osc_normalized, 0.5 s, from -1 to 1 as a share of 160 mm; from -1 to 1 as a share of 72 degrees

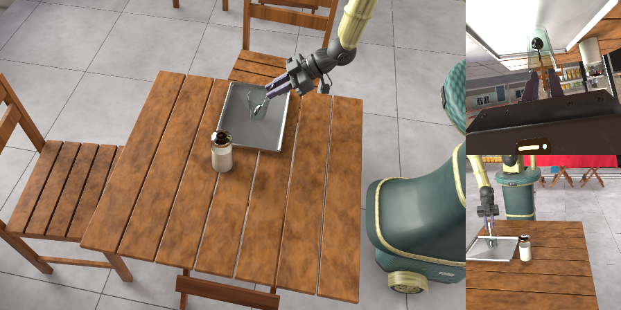R 644 10 117, 78 24 -58, -30 96 -1, 21. Camera 585 839 944, 12 -57 -81, -98 -20 0

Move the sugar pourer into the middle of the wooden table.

[-0.075, -0.024, 0.077, 0.003, 0.001, 0.000, 0.12]
